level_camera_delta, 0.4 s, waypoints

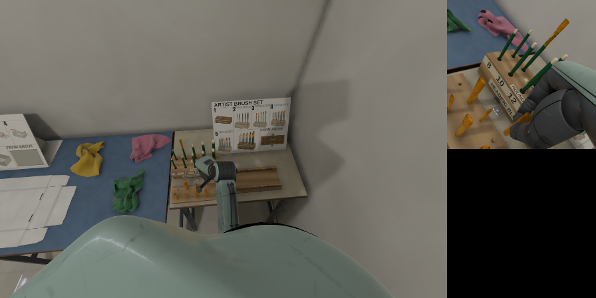R -88 798 406, -3 100 0, -54 -1 84, 0, tips 19 46 149, 22 66 150, 8 53 80, -13 50 71. Base. Head 40 54. Camera 1677, 0 81 58, 100 0 0

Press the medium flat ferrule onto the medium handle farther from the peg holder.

R492409519502522501500t501507498i501495498m500500500r500500500 B500500500 E499500
